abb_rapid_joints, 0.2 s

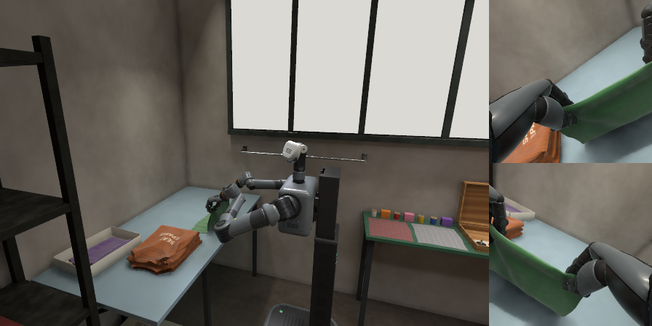R joints 15 67 -20 125 42 -54 54, 590 -233 950, 22 27 -94, 97 2 23, 0, tips 16 37 124, 24 53 126, 6 53 125, -13 52 120. L joints 59 32 -64 111 17 -88 84, 589 -44 952, 25 -6 -97, -97 -3 -25, 0, tips 16 -43 124, 24 -57 126, 6 -57 124, -13 -52 120. Torso joints 596. Base. Camera -167 1368 1680, 35 -90 -26, -93 -36 -1
T_ROB_R: MoveAbsJ [15.3,66.8,-19.5,125.2,42.4,-54.0,54.0], vmax, fine, tool0;
T_ROB_R: g_MoveTo 0.0;
T_ROB_R: Set_thumb [16.2,37.0,124.3];
T_ROB_R: Set_index [24.0,52.9,125.7];
T_ROB_R: Set_middle [5.6,53.2,124.9];
T_ROB_R: Set_ring [-13.0,51.9,120.1];
T_ROB_L: MoveAbsJ [59.2,32.1,-64.3,110.9,16.9,-88.5,84.0], vmax, fine, tool0;
T_ROB_L: g_MoveTo 0.0;
T_ROB_L: Set_thumb [16.1,-42.7,123.6];
T_ROB_L: Set_index [24.4,-57.3,125.6];
T_ROB_L: Set_middle [5.6,-57.2,124.2];
T_ROB_L: Set_ring [-13.1,-52.2,119.9];
Set_torso [595.6];
Set_base [0.0,0.0,0.0];

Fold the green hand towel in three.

T_ROB_R: MoveAbsJ [25.4,65.5,-24.0,118.2,51.4,-59.3,50.1], vmax, fine, tool0;
T_ROB_R: Set_thumb [19.0,61.2,114.7];
T_ROB_R: Set_index [22.3,37.1,119.3];
T_ROB_R: Set_middle [5.6,46.7,121.6];
T_ROB_R: Set_ring [-13.1,51.3,120.1];
T_ROB_L: MoveAbsJ [61.2,30.3,-60.6,104.8,25.1,-87.7,80.0], vmax, fine, tool0;
T_ROB_L: Set_thumb [19.7,-64.3,114.5];
T_ROB_L: Set_index [23.6,-42.2,119.9];
T_ROB_L: Set_middle [5.6,-51.3,121.4];
T_ROB_L: Set_ring [-13.5,-52.0,119.8];
